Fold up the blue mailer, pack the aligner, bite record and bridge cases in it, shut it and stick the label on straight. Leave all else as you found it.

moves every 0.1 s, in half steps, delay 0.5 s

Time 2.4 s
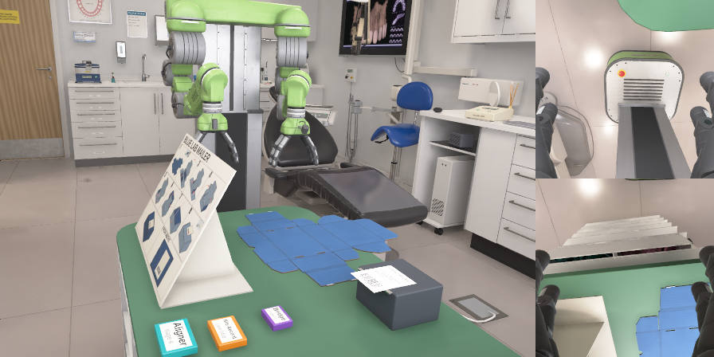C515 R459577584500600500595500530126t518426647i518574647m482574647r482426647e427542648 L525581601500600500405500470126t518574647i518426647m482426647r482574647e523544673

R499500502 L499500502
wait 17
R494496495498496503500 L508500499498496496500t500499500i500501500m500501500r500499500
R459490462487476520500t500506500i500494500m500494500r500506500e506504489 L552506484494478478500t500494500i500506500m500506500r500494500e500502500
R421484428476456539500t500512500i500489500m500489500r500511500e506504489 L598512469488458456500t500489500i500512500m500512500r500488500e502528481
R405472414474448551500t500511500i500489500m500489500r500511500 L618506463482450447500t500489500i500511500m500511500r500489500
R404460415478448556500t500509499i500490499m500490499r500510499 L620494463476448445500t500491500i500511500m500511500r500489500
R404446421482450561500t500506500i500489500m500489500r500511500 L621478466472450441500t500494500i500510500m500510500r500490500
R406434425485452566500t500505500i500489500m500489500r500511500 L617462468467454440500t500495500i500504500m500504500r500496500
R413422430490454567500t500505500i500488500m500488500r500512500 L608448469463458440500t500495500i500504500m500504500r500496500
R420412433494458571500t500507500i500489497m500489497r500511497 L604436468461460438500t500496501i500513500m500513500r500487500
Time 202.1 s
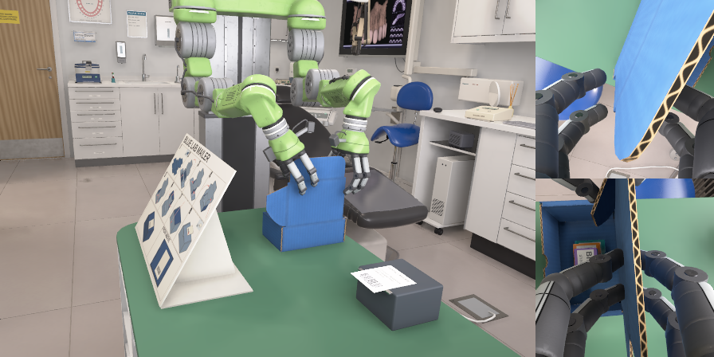C515 R526573503549587510535491407000t518495645i518506646m482507646r482495645e463524567 L553577517487599494441497581033t518525647i518476647m482476647r482524646e545517597

Ri499457465m499455463r499539470 L510444503
L505460504
hold
hold
L499500502
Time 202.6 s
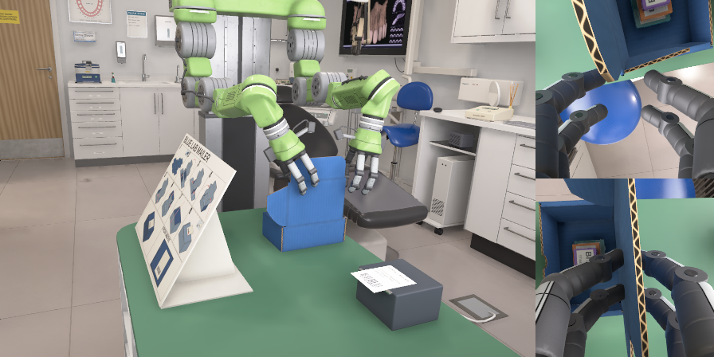C515 R527573503549587510535491407000t518495645i518506646m482507646r482495645e463524567 L561574516482598492490506599032t518524647i518476647m482476647r482524646e550516595

hold
hold
Rt500517491i500475486m500474485r500522488 L511488518500490500500e504504511
Rt500501500i500499500m500499500r500501500 L523476532499480502500e505510526
Rt500499500i500501500m500501500r500499500 L517472530493476512500e512510531
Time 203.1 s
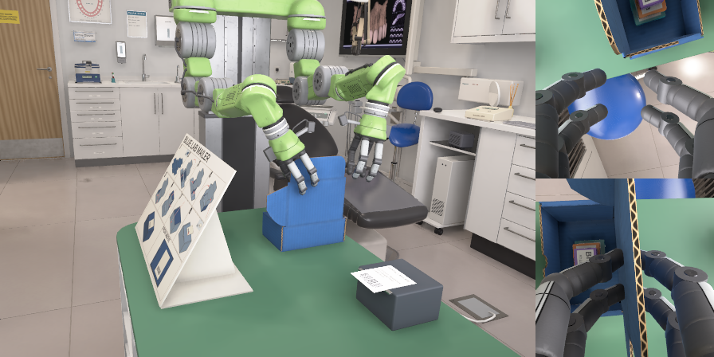C515 R527573503549587510535491407000t518495645i518506646m482507646r482495645e463524567 L562567516481598492490506599032t518524647i518476647m482476647r482524646e551513595

Rt500499499 L500474520488474526500e516510532
Rt500499499i500501499m500501499r500499499 L481478506482474537500
R496496502t500498499i500502499m500502499r500498499 L471482496479478542500
R486484502497496498500t500491500i500509500m500509500r500491500 L478488496486488529500
R474468501494492498500t500486501i500514500m500514500r500485501
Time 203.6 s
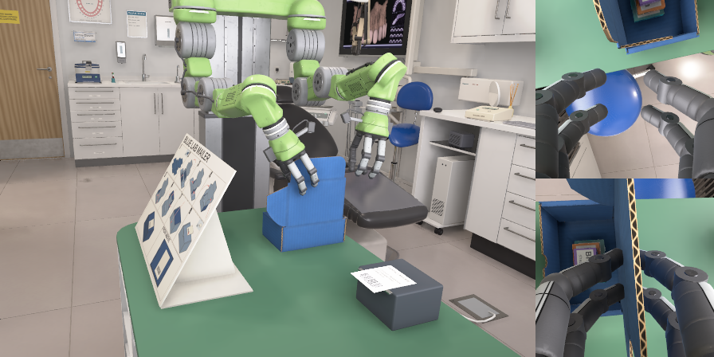C515 R527573503549587510535491407000t518493646i518508647m482508647r482493646e463524567 L565564520481598489481507598032t518524647i518476647m482476647r482524646e552515600

R453460492494492498500t500488501
R436458482
R428462476500496500500
R427466470498492503500
R435482464487470510500r500499500
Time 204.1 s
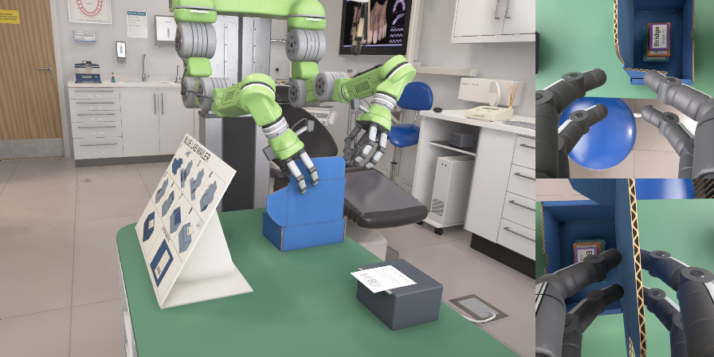C515 R525571504550586510537490407013t518486646i518514646m482514646r482487645e462523568 L560559520459586470461513591032t518524647i518476647m482476647r482524646e553518608

R443502460476448519500
R451512458470438523500
R462516461470434523500
R480520470471432516500
R498524479472430507500
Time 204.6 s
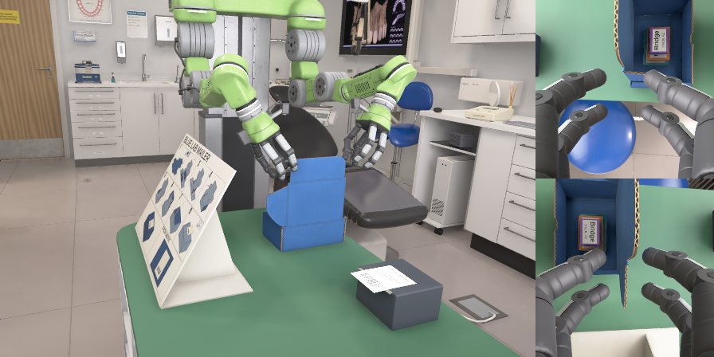C515 R507561496548587510544486411031t518476647i518524646m482524646r482477646e456517562 L560559520459586470461513591032t518524647i518476647m482476647r482524646e553518608

R517528488474428498500
R532528494477428490500
R538532499480428487500
R543534502480432487500
R547542510484446488500
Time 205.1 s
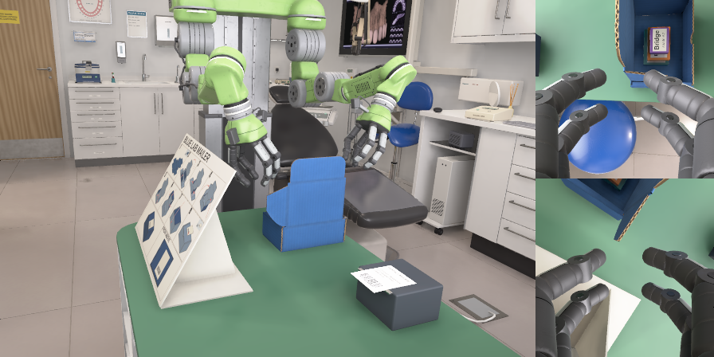C515 R497566486528596509588478458031t518476647i518524646m482524646r482476646e459518554 L560559520459586470461513591032t518524647i518476647m482476647r482524646e553518608

R547544520489462492500
R531528518494480495500
hold
hold
hold
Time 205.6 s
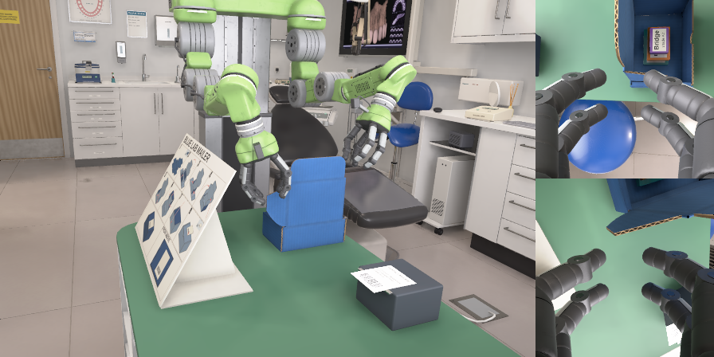C515 R507575484531594510591467525031t518476647i518524646m482524646r482476646e463524552 L560559520459586470461513591032t518524647i518476647m482476647r482524646e553518608

R499498502
hold
L499500502
hold
hold
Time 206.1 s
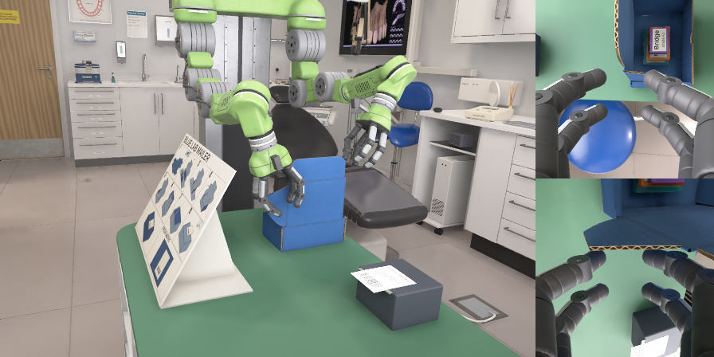C515 R512580487533594511586466538031t518476647i518524646m482524646r482476646e465526553 L560559520459586470461513591032t518524647i518476647m482476647r482524646e553518608

hold
R499498504 L473512490t500495500i500505500m500505500r500496500
R498498506 L448526479
R497498508 L438530476502500501500t500495500i500505500m500505500r500496500
L438530476t500495500i500505500m500505500r500496500
R498500506e500508500 L446530479t500495500i500505500m500505500r500496500e488506489
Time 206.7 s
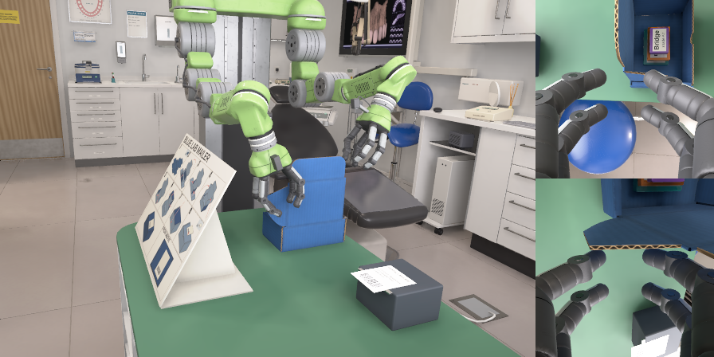C515 R512580487533594511586466538031t518476647i518524646m482524646r482476646e465526553 L560559520459586470461513591032t518524647i518476647m482476647r482524646e553518608

R498498509e501504498 L456528482t500495500i500506500m500505500r500496500e484516488
R498498509e502504501 L468528489t500495500i500506500m500505500r500496500e493514492
R500498507502504501500 L479524494t500495500i500506500m500505500r500496500
R496500512505518504500 L488514499t500495500i500506500m500505500r500496500
R492498514510532507500 Lt500495500i500506500m500506500r500496500
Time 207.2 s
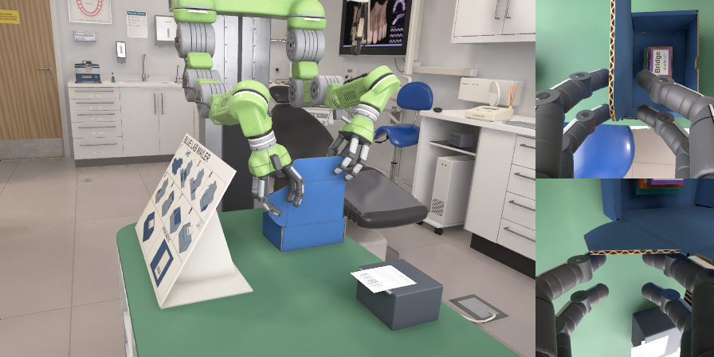C515 R512580488533594511586466538031t518476647i518524646m482524646r482476646e464528554 L545568513458586471461511591016t518515647i518483647m482483647r482518646e548521604

R491496516513548510500 Lt500495500i500501499m500506500r500496500
R490496517516558512500 L500498503t500500499i500499499m500505500r500495500
R491498518518562513500 Lt500500499m500501499r500495500
R496496519516564512500 Lt500500499r500495500
R497494520514564511500 Lt500498499i500501499m500505498r500499499
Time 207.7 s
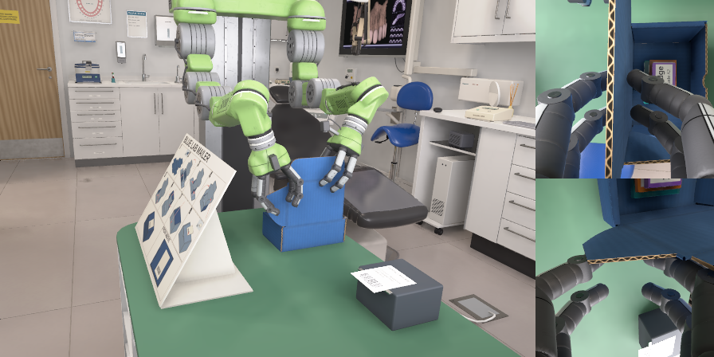C515 R511580490531594510591467525031t518476647i518524646m482524646r482476646e464529556 L540573510458586471461511591001t518508647i518491647m482491647r482513646e546524603

R497494520514564511500 Lt500485493i500519491m500525488r500483491
R500494520514566511500e505496514 Lt500472484i500535478m500541473r500468478
R503496520514566511500e507496510 Lt500465475i500540468m500549459r500460468e501504496
R506496522512566511500e509496512 Li500538470r500462470
R509494522510566510500 Lt501466477
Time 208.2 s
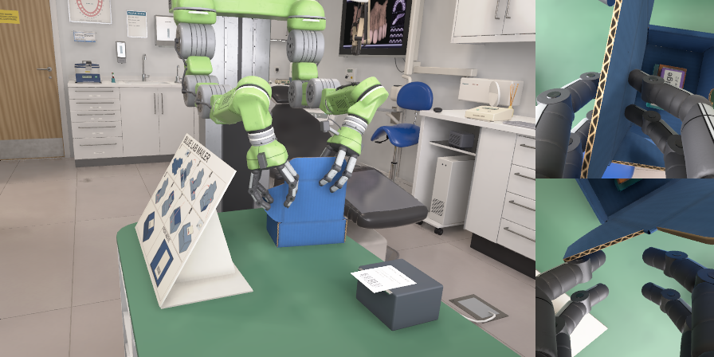C515 R509579494526596507591478466032t518476647i518524646m482524646r482476646e464528561 L540573510458586471461512591003t518510647i518491646m482490648r482507647e546524603

R512492521510566510500t501500500
R513492522510566510500t501500500 Li500539469
R518490519508566506500
R520492517508566506500t502500500 L494500501
R519492514507564508500
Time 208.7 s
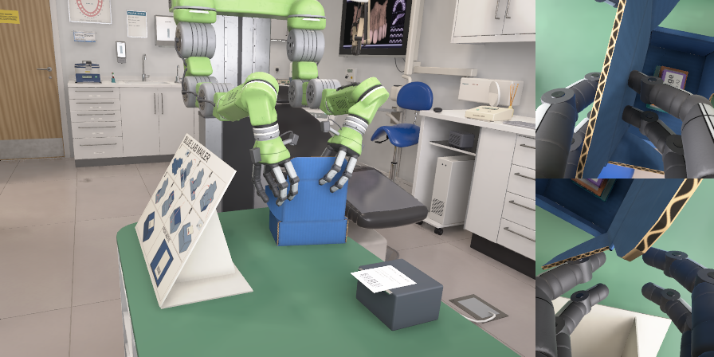C515 R509578499519598504555493417032t518476647i518524646m482524646r482476646e465527566 L540573510458586471462512592000t518508646i518495644m482492647r482504644e546524603

R519492512505562506500
R516494509504558505500t501501500
R514494508502556507500
R512494507502554507500
R512496507502550504500e512498497 Le502498497
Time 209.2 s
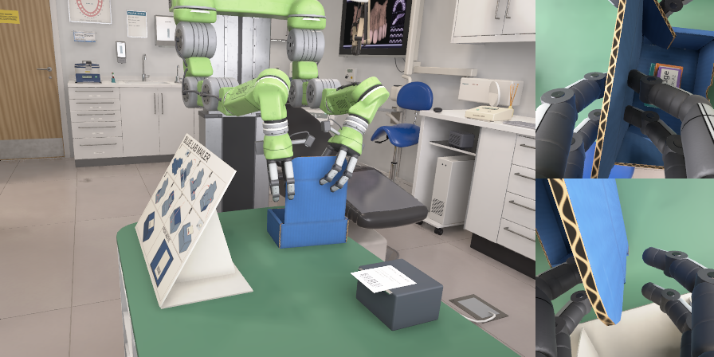C515 R513577503512599503496503400032t519475647i518524646m482524646r482476646e467523569 L540573510458586471461512591000t519507646i518495644m482493647r482505645e546524603

R506498505500530503500t499501499e507504498
R502498501500504500500e504506495 Lt500468478m500545461r500460469
R494498495498470496500
R484502491496442492500
R480502490494428491500
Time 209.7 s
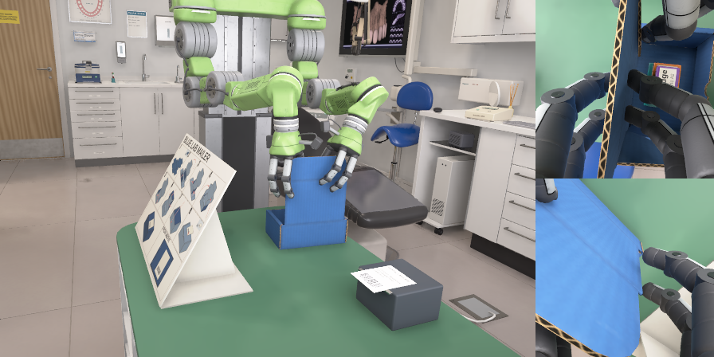C515 R516576505507600500447504416032t519476647i518524646m482524646r482476646e470520570 L540573510459586471461512591000t519507646i518495644m482494647r482506645e546524603

R478504489493424492500t500501500
R478504489493426492500
R480502487494428491500
R480502483493426492500t500501500
R478500479492430491500
